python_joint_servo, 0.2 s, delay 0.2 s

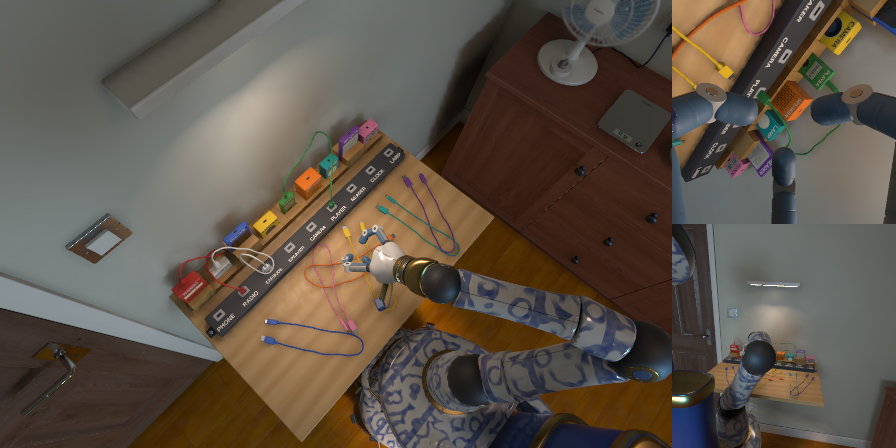R joints 132 39 143 138 -50 33 34, 437 -29 162, 74 5 -67, 66 9 74, 40, tips 0 -28 133, 25 14 133, -24 14 133. Torso joints 395. Base. Camera 271 229 1052, 26 -29 -92, -73 -68 0
arm.servo_j([2.312, 0.678, 2.497, 2.404, -0.871, 0.570, 0.591])
arm.gripper.move(0.040)
arm.move_thumb(0.000, -0.028, 0.133)
arm.move_index(0.025, 0.014, 0.133)
arm.move_middle(-0.024, 0.014, 0.133)
torso.move(0.395)
base.move(0.000, 0.000, 0.000)

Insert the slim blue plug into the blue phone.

arm.servo_j([2.072, 0.625, 2.486, 2.379, -0.993, 0.671, 0.328])
arm.move_middle(-0.025, 0.014, 0.132)
